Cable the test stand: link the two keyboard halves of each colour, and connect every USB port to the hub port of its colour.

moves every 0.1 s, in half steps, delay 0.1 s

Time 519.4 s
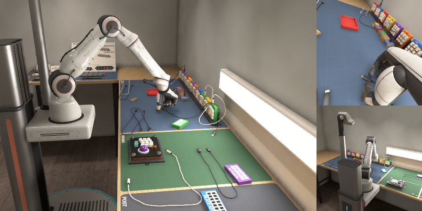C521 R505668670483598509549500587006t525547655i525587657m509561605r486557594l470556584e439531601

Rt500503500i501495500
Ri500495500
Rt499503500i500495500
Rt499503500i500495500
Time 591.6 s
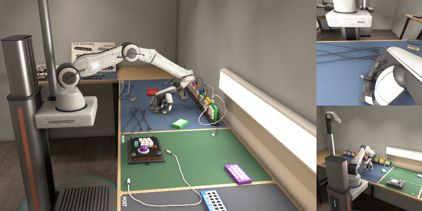C521 R502668653485587452405500531002t525548654i526581657m509562605r486557594l470556585e458569643

Rt499504500i500495500
Rt499499500i500498500
Rt500501499i501498498m500500499r500500499l500500499
Rt500504498i501496497m500500496r500500496l500500497
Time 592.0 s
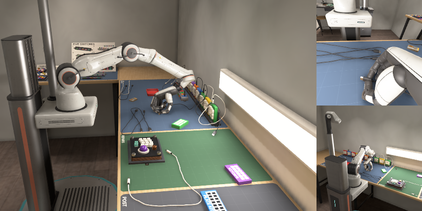C521 R502668653485587452405500531000t525551655i526578657m509562605r486557594l470556585e458569643

Rt500506498i501494497m500499495l501501496
Rm500500495r500500496l501501496
Rt500506498m500500495r500500496l501501496
Ri501494497m500500496r500500496
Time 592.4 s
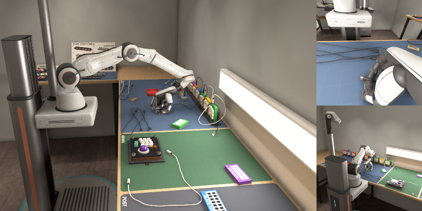C521 R502668653485587452405500531000t525552654i526576656m509561600r486557590l470557581e458569643

Rm500500496r500501496l500501497
Rm500500496r500501496l500501497
Rt501509497i502492496m500500496r499501496l500501497
R498492498t502518491i503483490m500501497r499502498
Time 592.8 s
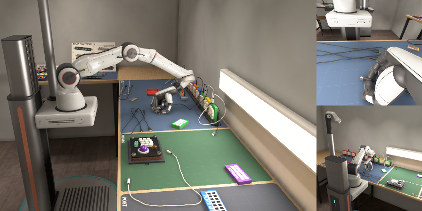C521 R502668653485587452405500531000t525552654i526576656m509562595r486558584l470558576e458569643

R498484498t504528485i506475483m500502498r499502499
R500476498t503525487i504477484m500502498r500502498l500501498
R498470498t503520490i503480487m500501496r500501496l500501497
R496462498t503516492i504484490
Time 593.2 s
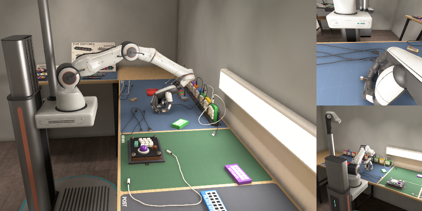C521 R502666653485587452405500531000t524553654i526577657m509563591r486560582l469559574e457568643

R496454500502502500500t502512494i503487492m500501497r500501497l500501498
R497450504508514497500m500501499r499502499
R499450506513526494500t503516492i504484490m500500501
R501452506515532494500t503519490i503481488r500501501l501499501
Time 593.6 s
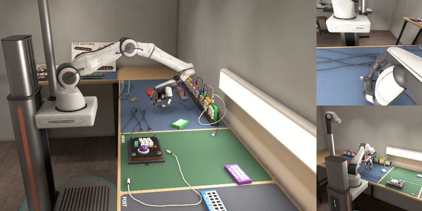C521 R501657654484588455406501535000t525553654i528576657m509565587r486561578l468560571e455561641

R501458508515534494500t503522488i504479486
R501462508515534492500t504525487i506476484
R501462508517534490500t504522488i505479486
R501464508517532490500t504524486i505476483
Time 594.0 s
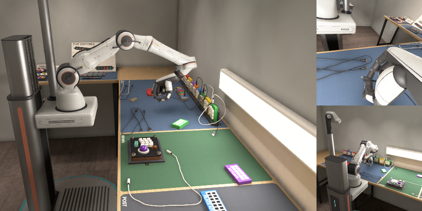C521 R502648657480593470418501557000t525553654i527576657m509564588r486562579l469559572e452550634

R501466508515532490500t504522488i505479486
R501468508513532488500t504524486i506476483
R501470510513532488500t504527484i506474481
R501470510514534486500t505528483i507473480
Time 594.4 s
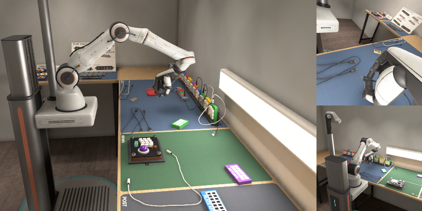C521 R502641660483597485434500575000t525553654i526576657m509564588r486562579l469559572e446539627

R501472510512534484500
R501472508510532485500
R501474510510532485500
R501476510510532485500
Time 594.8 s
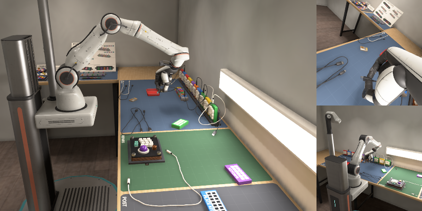C521 R504635663491599496455499589000t525553654i526576657m509564588r486562579l469559572e436528622

R501476510510532483500
R501478510508532483500
R499478510506532483500
R499480512506532481500
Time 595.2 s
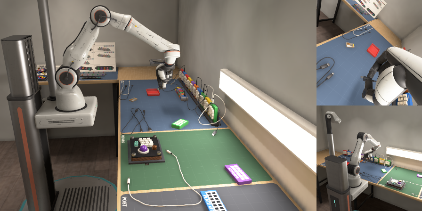C521 R505630666503600504478497598000t525553654i526576657m509564588r486562579l469559572e424520619

R499480512506530481500
R499482512504532481500
R499484512502532482500
R499484512502532480500
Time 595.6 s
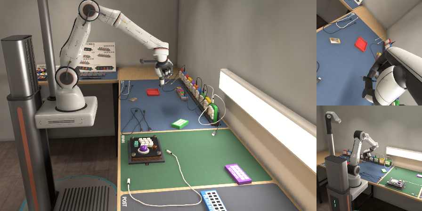C521 R507627669517598505502495600000t525553654i526576657m509564588r486562579l469559572e411513617

R502484514500532480500
R500486514498532482500
R500488514498532482500
R500488514498532480500
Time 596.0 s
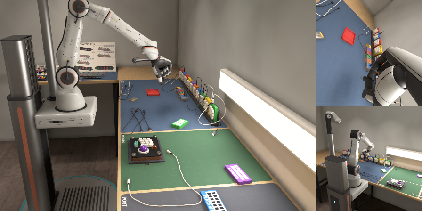C521 R508624672531595498526494596000t525553654i526576657m509564588r486562579l469559572e399509617

R500488514496530480500
R500490514494530481500
R502490516494532481500
R502492516494530483500
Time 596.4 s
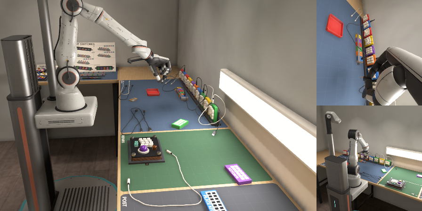C521 R509621674542590487547491588000t525553654i526576657m509564588r486562579l469559572e391508617

R502490516492530485500
R504492514490530485500
R504494516490530483500
R504496518488532483500
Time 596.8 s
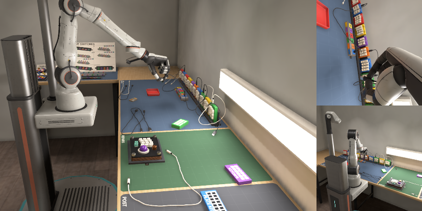C521 R510620676547583471565489575000t525553654i526576657m509564588r486562579l469559572e390508619

R504496518488532485500
R504498518486532486500
R504500518486532486500
R504502518484532488500
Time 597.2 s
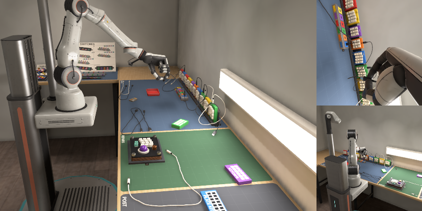C521 R511618679547575453580486558000t525553654i526576657m509564588r486562579l469559572e396510628

R506502515484532488500
R506502515482530488500
R506504515481530490500
R506506515481532490500
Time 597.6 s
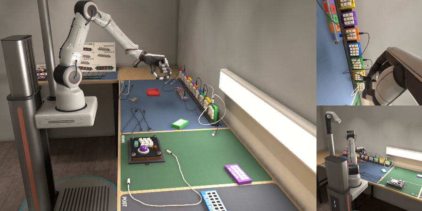C521 R512619681539565435591484539000t525553654i526576657m509564588r486562579l469559572e404516642

R506506515483532492500
R506510517483528494500
R506512517485524494500
R503510512489516495500
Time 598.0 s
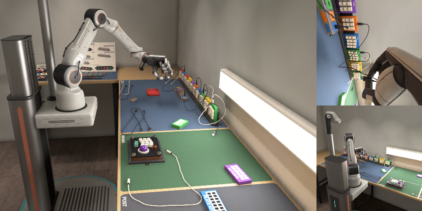C521 R512620684525554420597483519000t525553654i526576657m509564588r486562579l469559572e412527657

hold
Rt505528484i506473481
Rt504524487i505477484m500501499r499501499l500501499
R500500498t503520490i504480487m500501497r499501497l500501498
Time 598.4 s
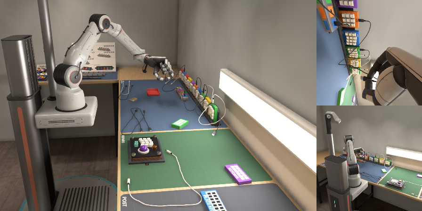C521 R512621686520550416597481513000t525553654i526576657m509564588r486562579l469559572e415533662

Rt503515492i503484490m500501497l500501498 B500506500
R500498498t502512494i502487492m500500499r500500499 B501520500
Rm500500502r500500501l501500501 B501536500
Rt502514493i502486491m500499502l501499502 B501548500
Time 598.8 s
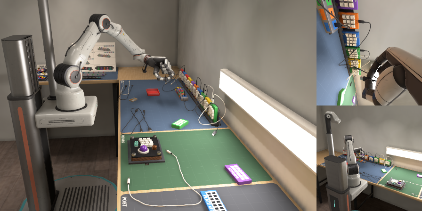C521 R512621688521550416597481513000t525553654i527576657m510565586r485562577l468561570e415533666

Rt503513494i503487492m500499502r500500501 B501554500
B502554500
B502548500
B501538500
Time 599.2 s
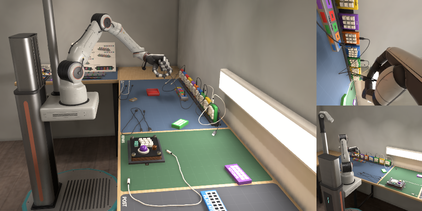C521 R510621712521550416597481513000t526553654i528576657m510564588r486562579l468560571e413533688

B500523500
hold
hold
hold
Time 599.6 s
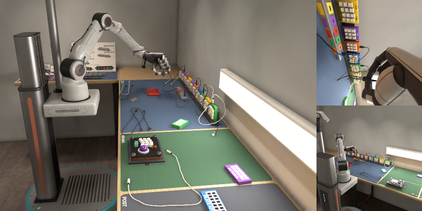C521 R509621723521550416597481513000t526553654i528576657m510564588r486562579l468560571e412533699

hold
hold
hold
hold
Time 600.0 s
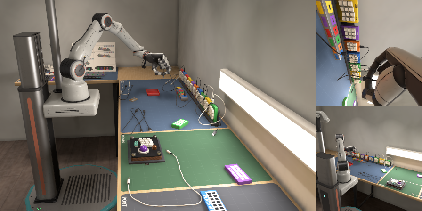C521 R509621722521550416597481513000t526553654i528576657m510564588r486562579l468560571e412533699

R516506500
R537516504
R559528507
R574536511t502514493i501485491m500500501
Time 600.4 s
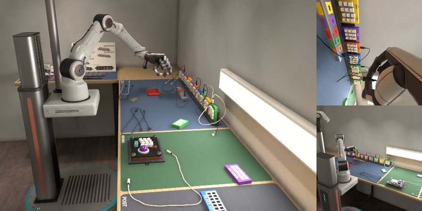C521 R513623723520550416597482513000t526553654i528576657m510564588r486562579l468560571e414535700

R584546512t503514493
R586554512t503517491i501482488
R582562510502496498500t503520489i500480486
R572564509t503523487i501477484
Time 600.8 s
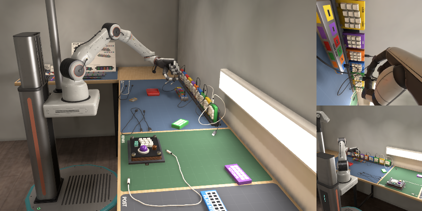C521 R531633726519550415598482512000t526553654i530576657m509564589r486562579l468560571e426550706

R553560508t505526485i505475482
R537550504t505529483i506473481
R520538502
R510526501
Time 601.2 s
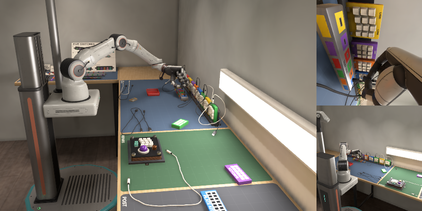C521 R543647727520550415598482512000t526553654i526576656m510564589r486562579l468560571e433566709

R504512500t503528483m500500499
R500502500t502524487i505476485m500501498r500500499l500501499
Rt501520490i504480488m500501497r499501497l500501498
Rt501516492i503484491m500501497
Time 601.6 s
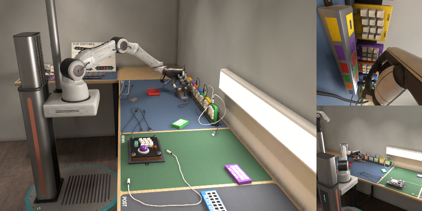C521 R545651728521550416597481513000t526553654i526576657m510564588r486562579l468560571e435570709

Rt501515493i503485492m500500499r500501500l501500500
Rm500499501r500500501l501499502
hold
Rm500500502r500499501
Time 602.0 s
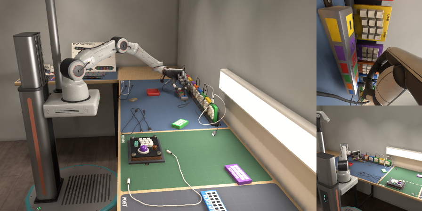C521 R545651728521550416597481514000t524553654i526576657m510565586r486562578l468560570e434570709

hold
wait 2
R498500496
R500508496500500496500
R502516498499500492500
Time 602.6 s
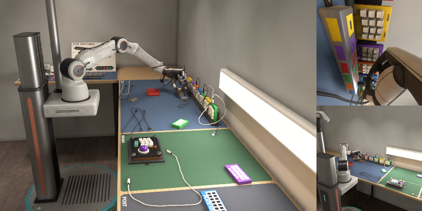C521 R545651728522550416597481514000t524553654i526576657m510565588r486561579l468560571e434570709

R500516498t502516492i503483490m500499501l501500501
R500508498t502515493i503485491
hold
R498502496t502518491i501482489
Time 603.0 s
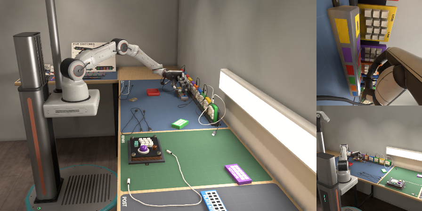C521 R545654728523549416597478514000t524553654i529576657m510564589r486561579l468560572e435572710

R500502496t503520489i502479486
Rt504523487i503477484
R500500496498504500500t505526485i505474482
R500500496t505529483i506472479
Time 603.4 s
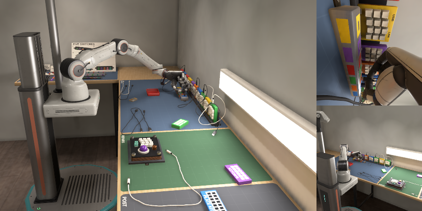C521 R545654728523549416597478513000t524553654i526576657m510564589r486561579l468560572e435573710

R500502496500496500500t506530482i507471478
R498502496500490500500
Rt505530482
R498502498500504500500
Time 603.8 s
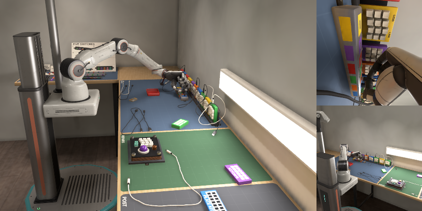C521 R545654728525548416596478516000t524554654i526576657m510564589r486561579l468560572e435572710

hold
hold
hold
R500506496504500502500
R499510494506500503500
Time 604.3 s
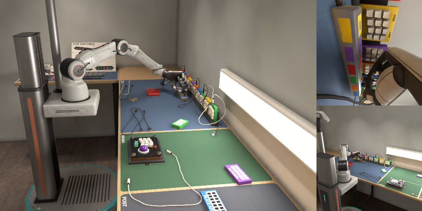C521 R545654728523548416597478514000t523554654i526576657m510564589r486561579l468560572e435573710

R499510494504500503500
hold
hold
R498514496
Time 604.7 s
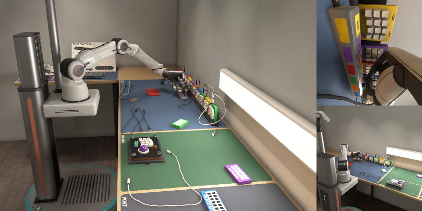C521 R545655727522552417597480514000t523554654i526577657m510564589r486561579l468560572e435571709

R498520496498500498500
R498524496
R498528496
hold
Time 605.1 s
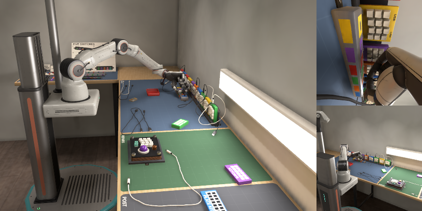C521 R545656728523551417597479514000t520554653i526577658m510564589r486561579l468560572e435573710

hold
hold
R499510494
R499504494
R497500494
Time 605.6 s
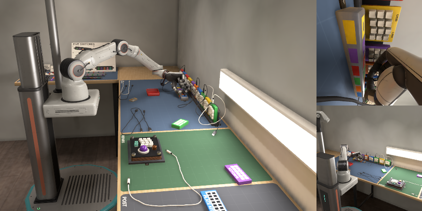C521 R545657728523551417597479514000t520554653i526577658m510564589r486561579l468560572e435574710

R497498494
R497498494
hold
hold
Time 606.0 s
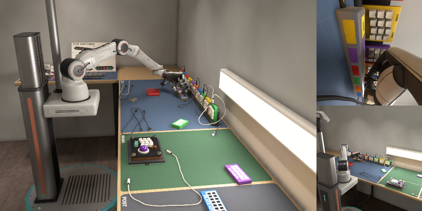C521 R545657728523551417597479514000t521554653i526577658m510564589r486561579l468560572e435573710

R498496496
R498494498
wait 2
R498496496502492498500t503515492i503483490
R496498497502484500500t499500500i500499500
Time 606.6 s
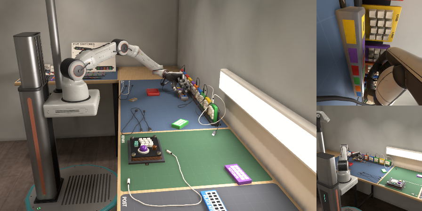C521 R545657728523551417597479514000t521554653i526577658m510564589r486561579l468560572e435573710

R496500497500480500500t500499500i499501500
R493500495500480500500t499498500i498501499
R495500495502484500500t500497500i499501499
R496498497502490500500t500497500i500501499
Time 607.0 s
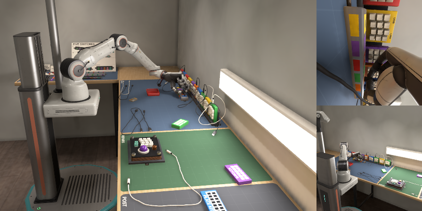C521 R545657728534550421594479527000t521553653i526580659m510564589r486561579l468560572e434565708

R494496503t501496500i499506498m500499506r500498505l501498504
R489494511500498500500t502498501m500499508
R483488522t502500501m499499508r500497509l501497508
R475482529t502501501i500499500m499500509r500499506l500499505
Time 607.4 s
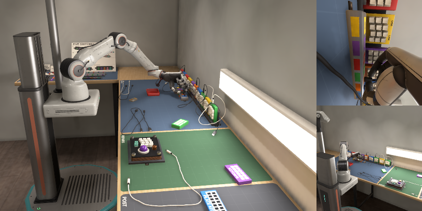C521 R544656730537551422593479531004t523549654i525586657m510563596r486559584l469558576e433562707

R466470538m500500503r500500505l500500504
R463462543t501500500m500500503r500500503l501500502
R473472529m500500503r500500503l501500502
R489490507r500500503l501500502
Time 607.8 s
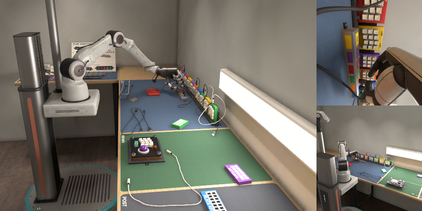C521 R537650739538551422593478531002t524550654i525585657m509562601r486558591l469556581e428560710

Rm500500503r500499502l500500502
Rm500500502r500499502
R498496498t500497500i500502500l501499501
R496478500t500491501i499507500l501499501
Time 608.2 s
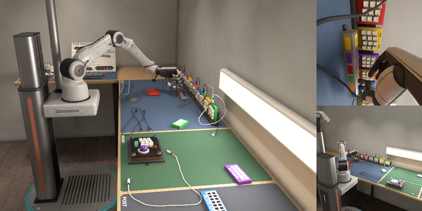C521 R537650739537551422593479530002t524550654i525585657m509561605r486557593l469556584e427560710

R495456505t500491500i499508499
R489434507t500494500i499505500
R482424504
R469426492
